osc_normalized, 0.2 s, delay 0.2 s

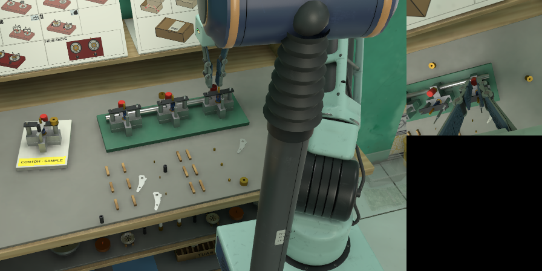R 606 33 96, -1 1 -100, 7 -100 -1, 15. Camera -565 379 979, 72 -20 -66, -24 -97 2

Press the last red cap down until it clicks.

[0.000, 0.001, -0.019, 0.000, 0.000, 0.000, 0.61]
